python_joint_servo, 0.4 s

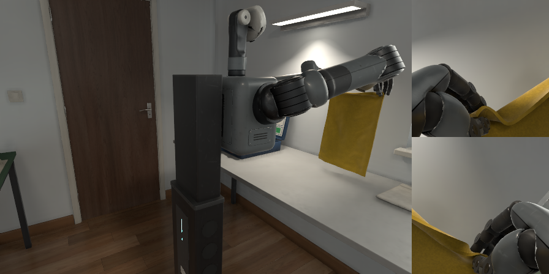R joints 104 46 -103 70 50 -31 77, 841 -88 469, 51 7 -86, 85 11 51, 0, tips 15 45 120, 25 60 125, 6 62 124, -13 55 121. L joints 80 48 -62 74 37 -47 57, 832 145 476, 52 -5 -85, -85 5 -52, 0, tips 18 -46 120, 25 -60 125, 6 -61 126, -13 -54 121. Torso joints 731. Base. Camera -462 -699 561, 47 84 -26, 87 -49 0
right.servo_j([1.815, 0.799, -1.798, 1.225, 0.864, -0.541, 1.345])
right.gripper.move(0.000)
right.move_thumb(0.015, 0.045, 0.120)
right.move_index(0.025, 0.060, 0.125)
right.move_middle(0.006, 0.062, 0.124)
right.move_ring(-0.013, 0.055, 0.121)
left.servo_j([1.392, 0.836, -1.087, 1.294, 0.648, -0.816, 0.990])
left.gripper.move(0.000)
left.move_thumb(0.018, -0.046, 0.120)
left.move_index(0.025, -0.060, 0.125)
left.move_middle(0.006, -0.061, 0.126)
left.move_ring(-0.013, -0.054, 0.121)
torso.move(0.731)
base.move(0.000, 0.000, 0.000)

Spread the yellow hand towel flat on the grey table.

right.servo_j([1.815, 0.800, -1.798, 1.226, 0.864, -0.541, 1.344])
right.move_thumb(0.021, 0.066, 0.110)
right.move_index(0.023, 0.041, 0.117)
right.move_middle(0.006, 0.054, 0.121)
left.servo_j([1.391, 0.837, -1.086, 1.295, 0.647, -0.818, 0.991])
left.move_thumb(0.021, -0.066, 0.110)
left.move_index(0.024, -0.042, 0.117)
left.move_middle(0.006, -0.050, 0.121)
